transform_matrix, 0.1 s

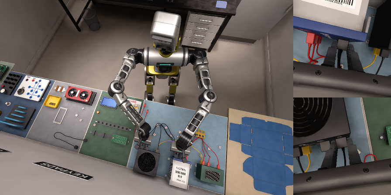R 635 -136 946, 45 -10 -89, -19 -98 1, 23. L 677 92 978, 43 -8 -90, -19 -98 0, 23. Base. Camera 637 -58 1935, -34 -6 -94, -5 100 -5
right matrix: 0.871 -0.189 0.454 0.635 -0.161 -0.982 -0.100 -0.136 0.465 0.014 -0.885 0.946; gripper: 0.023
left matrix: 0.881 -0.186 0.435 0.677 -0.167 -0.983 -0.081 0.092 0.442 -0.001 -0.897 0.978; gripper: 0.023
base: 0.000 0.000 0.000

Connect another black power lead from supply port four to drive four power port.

right matrix: 0.859 -0.189 0.476 0.653 -0.165 -0.982 -0.092 -0.140 0.485 0.001 -0.875 0.945; gripper: 0.000
left matrix: 0.862 -0.183 0.474 0.692 -0.159 -0.983 -0.090 0.090 0.482 0.002 -0.876 0.978; gripper: 0.000
